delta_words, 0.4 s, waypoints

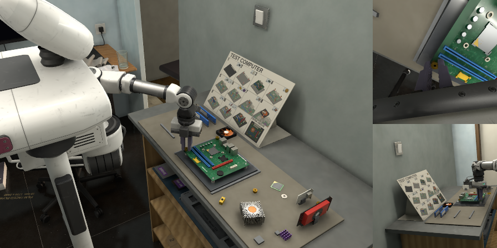R -3 769 1005, 0 100 0, 96 0 -26, 14. Base. Camera 827, 0 55 84, 100 0 0

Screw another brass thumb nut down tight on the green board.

R right 0 cw 54 close 14 B500500500
